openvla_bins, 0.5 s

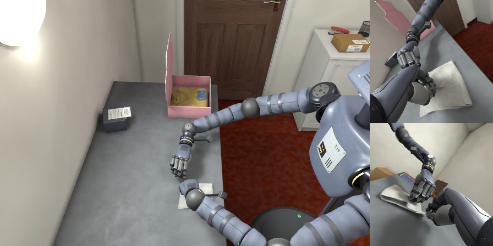R -10 230 1249, -15 99 5, -16 3 -99, 0, tips 14 42 124, 22 52 126, 4 50 125, -12 51 122, -28 53 110. L 34 308 1199, -3 63 77, 14 77 -63, 0, tips 16 -44 120, 21 -57 124, 4 -60 124, -13 -58 122, -28 -60 109. Base. Camera 1879, 1 -71 -70

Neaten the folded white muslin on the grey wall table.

128 128 128 128 128 128 0 128 128 128 128 128 128 128 128 128 128 128 128 128 128 128 128 130 126 128 128 128 0 128 126 128 128 131 128 128 129 128 128 130 128 128 130 128 128 128 128
